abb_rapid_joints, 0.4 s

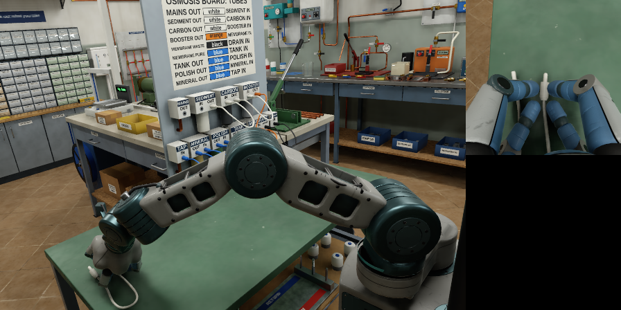R joints -88 45 54 69 34 24 162, 615 447 24, 66 -8 -75, -62 -63 -47, 21, tips 0 -21 158, 21 0 158, 0 19 157, -19 0 157. Torso joints 580. Base. Camera -109 712 538, 67 -66 -34, -72 -69 -8
MoveAbsJ [-88.4,45.0,53.8,68.7,33.9,24.0,162.4], vmax, fine, tool0;
g_MoveTo 21.1;
Set_thumb [0.0,-21.0,157.5];
Set_index [20.9,0.0,157.6];
Set_middle [0.0,19.1,156.6];
Set_ring [-19.1,0.0,156.7];
Set_torso [579.7];
Set_base [0.0,0.0,0.0];

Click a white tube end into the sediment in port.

MoveAbsJ [-88.7,45.0,54.2,69.1,34.1,23.7,162.6], vmax, fine, tool0;
g_MoveTo 7.4;
Set_thumb [0.0,-11.5,157.8];
Set_index [13.3,0.0,157.6];
Set_middle [0.0,12.9,157.6];
Set_ring [-12.8,0.0,157.7];
Set_base [0.1,0.0,0.0];
